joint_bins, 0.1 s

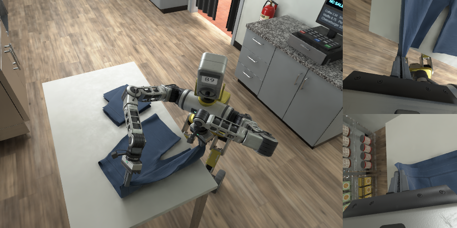R joints 117 23 -114 76 -89 56 -96, 639 -101 921, 60 11 -79, -33 -87 -37, 3. L joints 125 32 -88 111 -46 102 -118, 289 98 982, -15 6 -99, -36 -93 -1, 2. Torso joints 232. Base. Camera 1005 334 1937, -60 -35 -72, -53 85 3

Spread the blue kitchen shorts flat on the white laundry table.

130 134 128 134 126 127 129 0 130 121 130 125 131 127 133 0 128 128 128 128
